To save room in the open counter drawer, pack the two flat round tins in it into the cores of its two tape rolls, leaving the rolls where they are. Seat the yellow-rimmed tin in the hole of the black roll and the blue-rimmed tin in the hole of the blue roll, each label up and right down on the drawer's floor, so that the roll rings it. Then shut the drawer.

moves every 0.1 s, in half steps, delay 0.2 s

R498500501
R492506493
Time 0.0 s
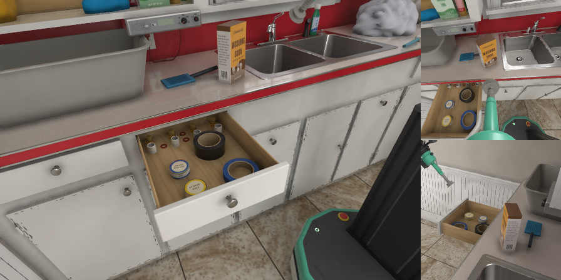C537 R555529414466570563590505544040e628421359

R480516485503500500500
R464532470506498501500
R445546457507498502500
R435556447508498501500
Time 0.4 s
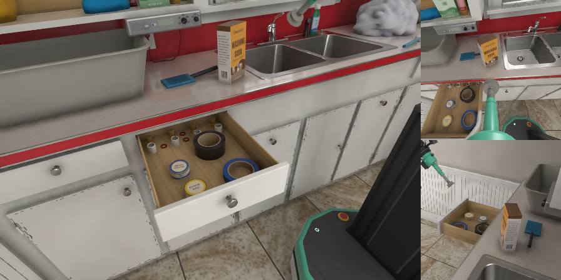C537 R552532411466569564590504544040e625421360

R430560441510498503500
R430562441510496503500
R431562442510496503500
R434564443510496503500
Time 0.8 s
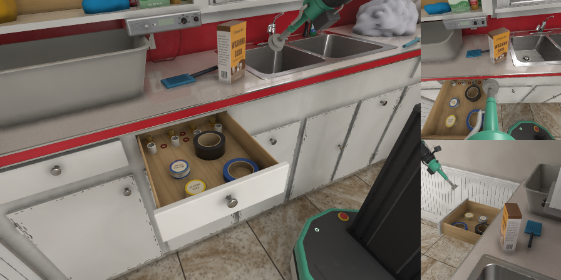C537 R538544399464564568589502545040e604429356

R434564443507496502500
R434566443503494500500
R434566445493492498500
R435566444484488492500
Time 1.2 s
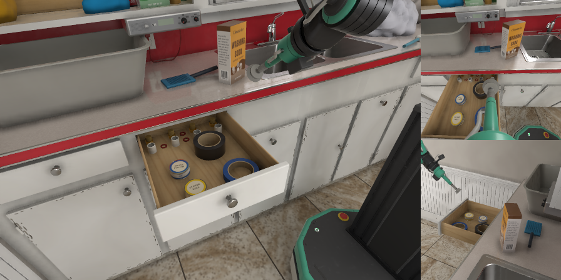C537 R524558386462559571588500547040e585444347

R435566444478486492500
R436568446477486490500
R436570446476486489500
R438568447477486490500
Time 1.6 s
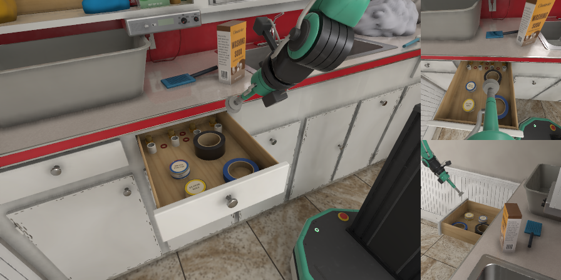C537 R510573374461568562585500553040e576456342

R440566450477486490500
R449556459479488493500
R462542469483490495500
R479526481490494497500
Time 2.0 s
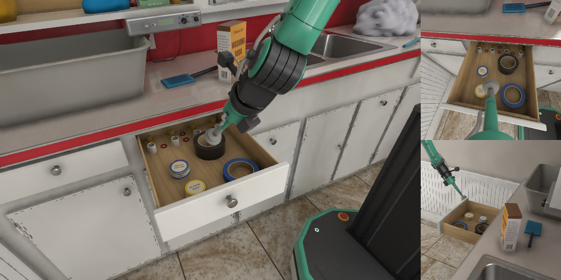C537 R496587362462580546579503561040e568467341

R492510493
hold
hold
hold
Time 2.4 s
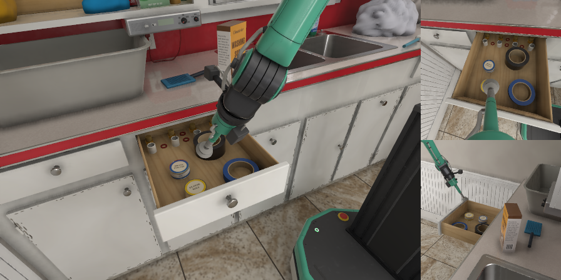C537 R492592359462583540577505563040e566473342

hold
R502498503
R504496505
hold
hold
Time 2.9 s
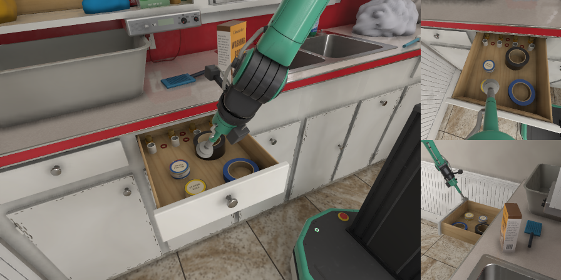C537 R492592359462583540577505563040e566472342

hold
R501504502
R501518502e500520500
R501536502e500536500
R501548502e497546500
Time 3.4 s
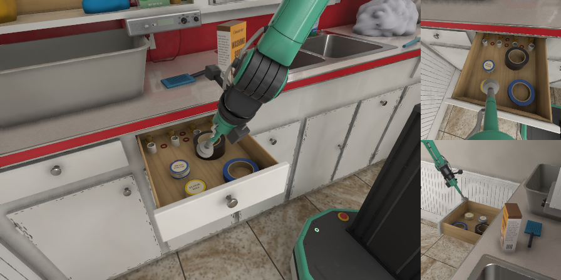C537 R492593359462583540577505563040e566472342

R500540500e497540500
R501534502e500536500
R501534502e500536500
R502532503e500534500
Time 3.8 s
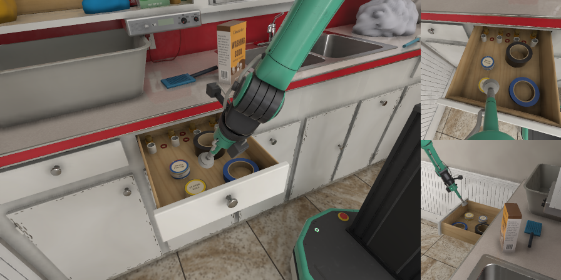C537 R492602359462583540577505563040e565481342

R501530502e501532502
R501518502e504524502
Re502510503
R501498502
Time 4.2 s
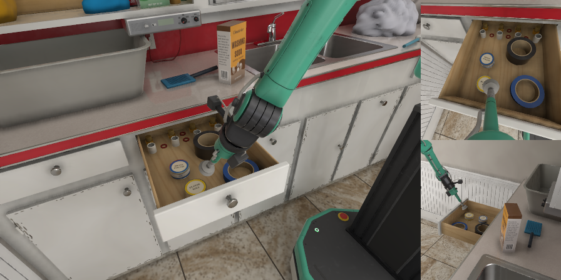C537 R492610359462583540577505563040e565488342

hold
hold
hold
R492512499492500493500
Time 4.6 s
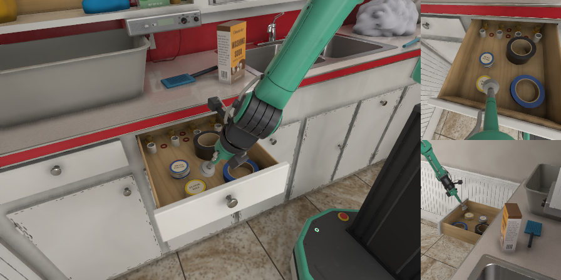C537 R492610359462583540577505563040e566490342

R480526498486500486500
R472540500479500481500
R468548498475498479500
R470552501483498485500
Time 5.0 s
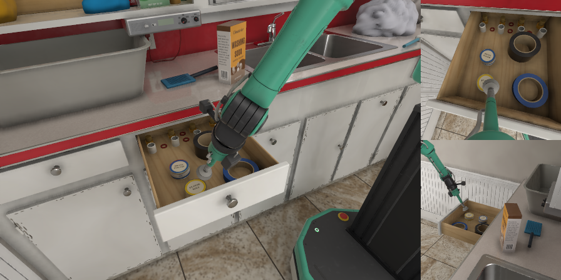C537 R489613359468588535578503563040e564492344

R478550505492498493500
R488542507
R492530509498500501460
R495524509
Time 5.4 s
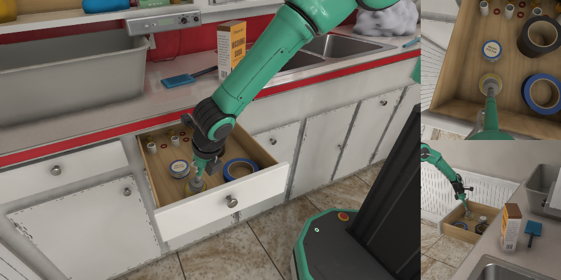C537 R483624359477594525577502563040e559506348

R496524508
hold
R502514503
hold
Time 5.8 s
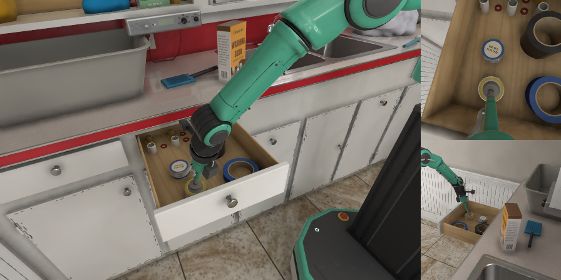C537 R482628360476594524577503563000e559513350

hold
hold
hold
R499496508504502502500
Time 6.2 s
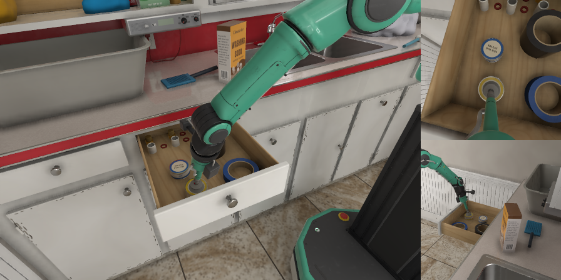C537 R482628360477594523577503563000e559515350

R501478517501506502500
R500450528498510501500
R505432542496512498500
R510434564496514498500
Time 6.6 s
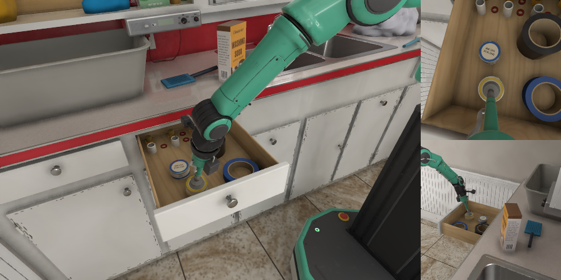C537 R483625363477594524579504561000e559512351

R512450580496516498500
R515474593495516497500
R514492598496516498500
R515502603498516497500
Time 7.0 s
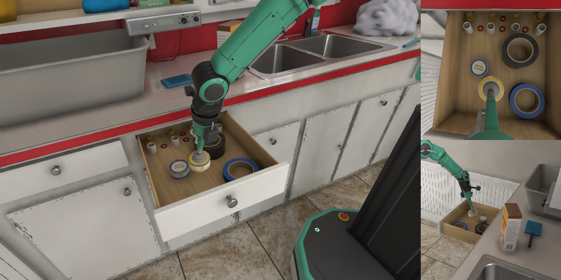C537 R485613377481596522585505552000e560500359

R517502602499516498500
R516504594497516500500
R513506584497514500500
R508508565500510500500
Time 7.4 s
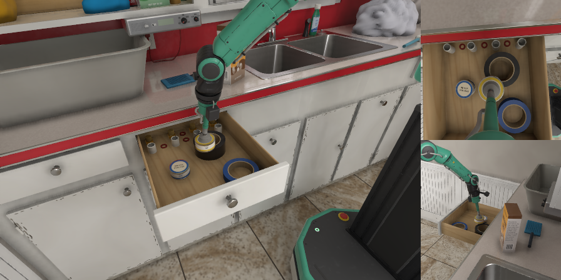C537 R490612399486597520591505541000e561500371

R504510543502508499500
R499506521
hold
hold
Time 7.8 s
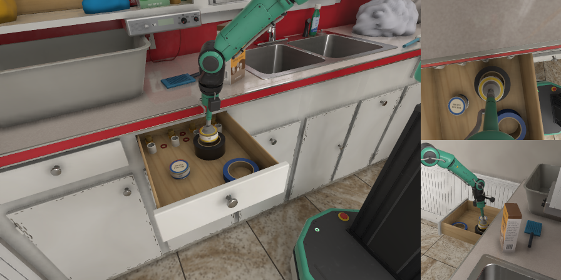C537 R492614411489598519594504534000e562503379

R498502501501500502500
hold
hold
hold
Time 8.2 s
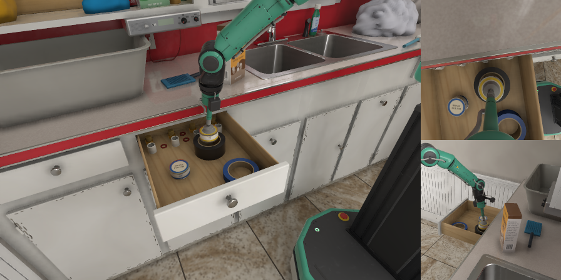C537 R492614411488597519594504534000e562503380

hold
R493502501
R490504500
hold
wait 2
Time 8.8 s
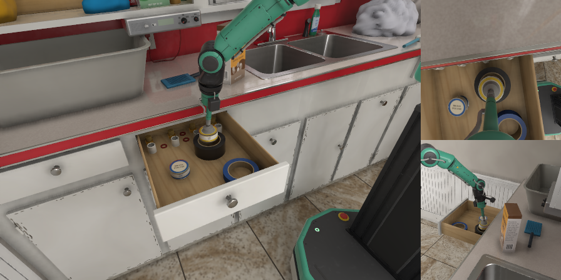C537 R492614411488597519594505534000e562504380

R496502501
hold
R497508502
R501518504
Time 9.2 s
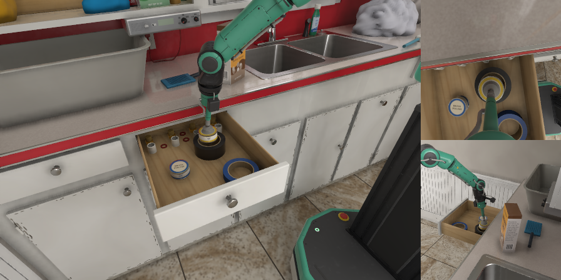C537 R491614411488597519594505534000e562504380

R501530504
R500538503
R497542502
R497542502
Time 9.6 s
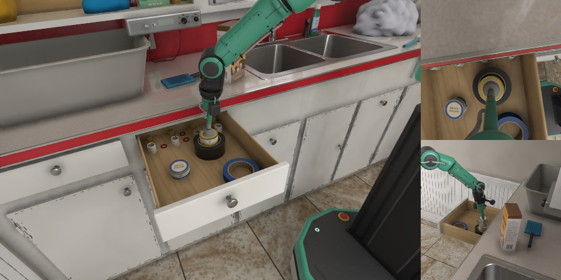C537 R492619411489598519594504534000e562507380

R496536501
R496530501
R496524501
R497520502500500500530
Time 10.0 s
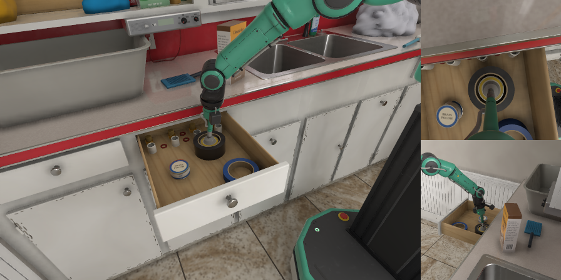C537 R492627411489598519594504534000e562514380

R497514502
hold
hold
hold
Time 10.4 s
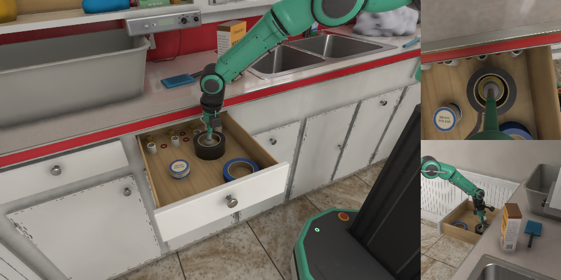C537 R492629412488598519594505534040e562518380

hold
R506486495
R507468492500500500500
R501444489499496508500
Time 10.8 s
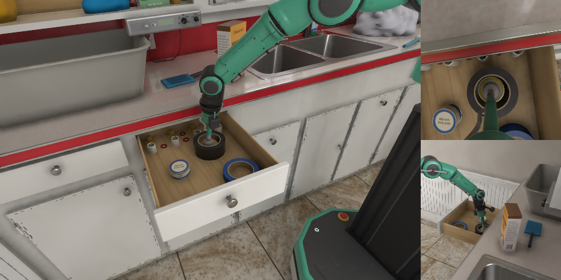C537 R491630412488597519594505534040e562517380

R491424482499490518500
R480420465500486526500
R469434445500484528500
R458460428498484530500
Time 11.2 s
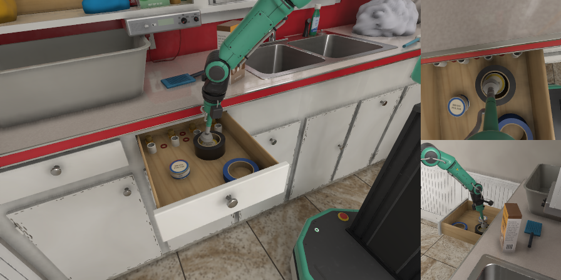C537 R490617408478596518591513539040e563503379

R454482419497484528500
R455494418497484528500
R459498426498486527500
R469498445499490521500
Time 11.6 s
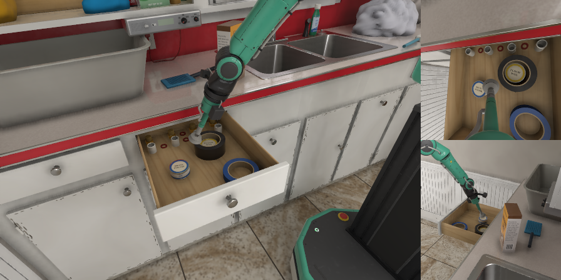C537 R481610393457589513581532549040e564491374

R482500461498492514500
R493498478
hold
hold
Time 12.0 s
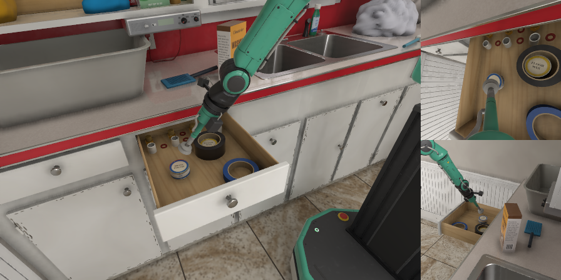C537 R475610382445583508572543554040e564492369

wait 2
R498508504501500494500
R495518504498500488500
R493522501496500485500
R490530503495500478500
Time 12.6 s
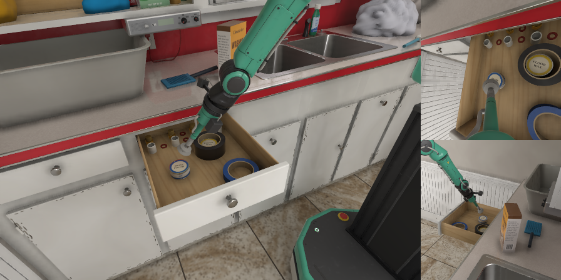C537 R474610382446584509573542554040e563493368

R487542506496500472500
R487548506497500480500
R485548504498500491500
R485540504
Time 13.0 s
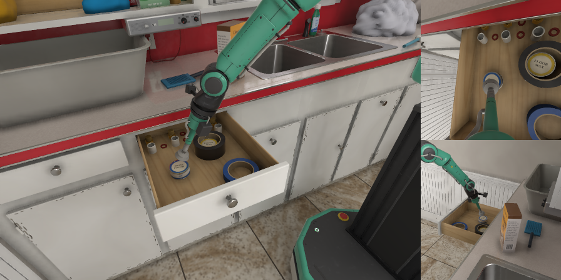C537 R472617382460591506579531553040e560504369

R490532503500500500460
R490524503
R493524501
R497520500
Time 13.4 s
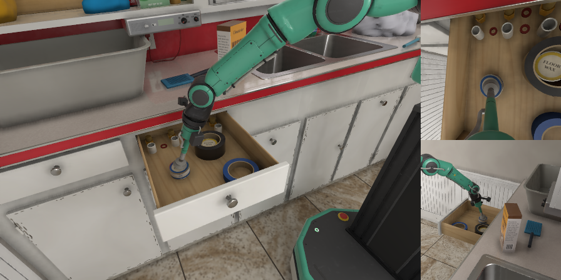C537 R468626383464593505580528553040e559519369

hold
hold
hold
hold
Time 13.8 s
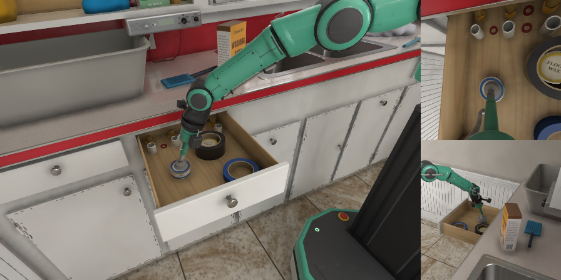C537 R468628383464593505580528553000e560527369

hold
R503496500
R517480499500502503500
R540458496500502500500
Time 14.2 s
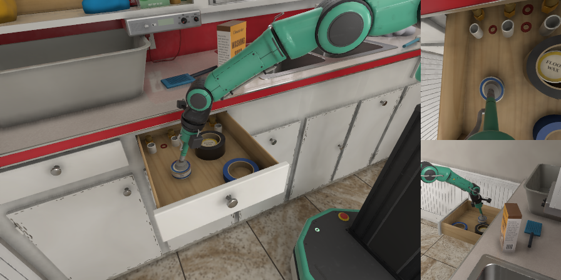C537 R468628383465594505580527553000e560528369

R565446492500500497500
R587458490499500496500
R601480489499500493500
R605496488499502493500
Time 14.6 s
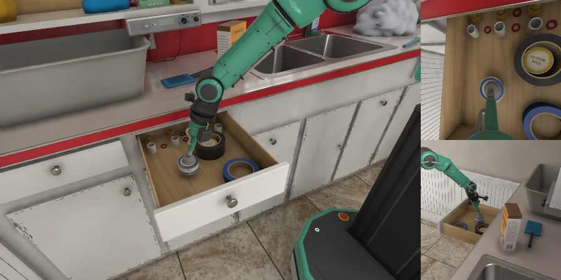C537 R477621382466594505581527552000e560507369

R604500486501502494500
R601502489501500494500
R591504489499500496500
R568508492499500496500
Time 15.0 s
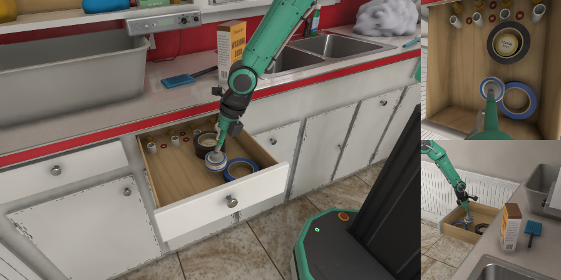C537 R500618379471595505583523552000e565489369

R545510495
R519508498
hold
R497500502
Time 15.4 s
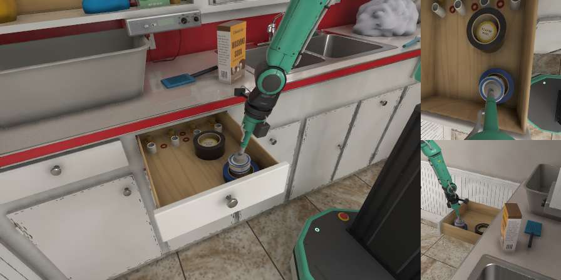C537 R515620377474597505583520552000e568483368

hold
hold
R497500502501500504500
R495506504
R494516505501502504500
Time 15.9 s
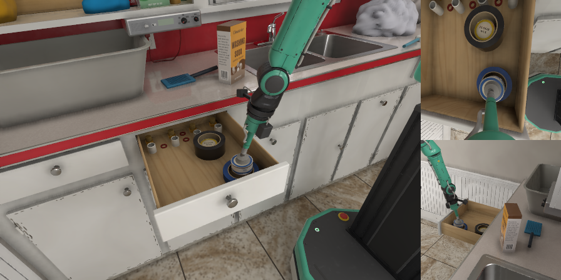C537 R516620377475597505583519552000e568483368

R495526507501502504500
R497534505
R495532504
R495526504
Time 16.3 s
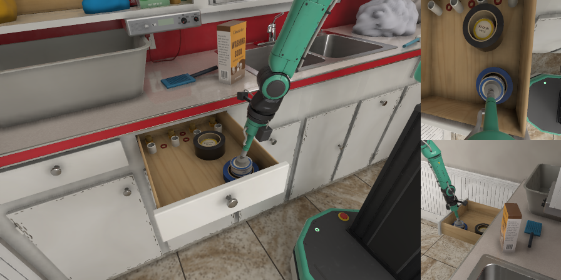C537 R516623377473596505584520551000e567486368

R494518505
R494516505
R494512505500500500530
R498512504
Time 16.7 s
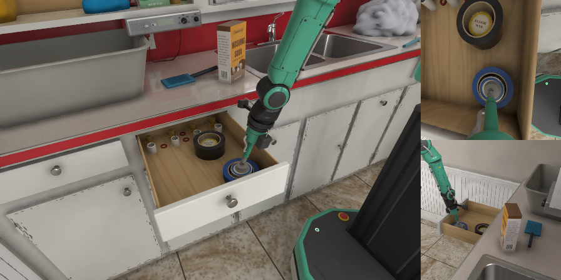C537 R516629377473596506584520551000e567492368

hold
hold
hold
hold
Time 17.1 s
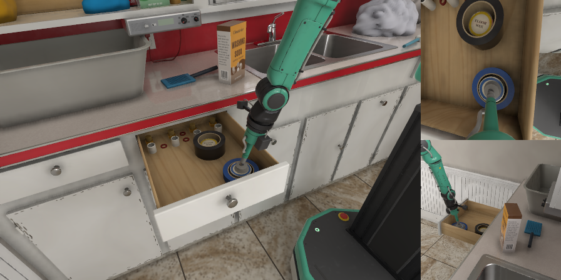C537 R515630377473596506584520551040e567493368

hold
hold
hold
R506486501
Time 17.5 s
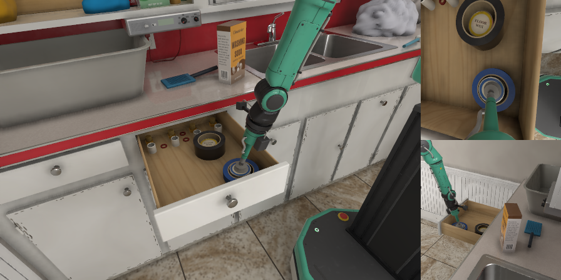C537 R515630378473596506584521551040e567493369

R509468498503498500500
R506458495508496501500
R505456493512494503500
R503456495515492503500
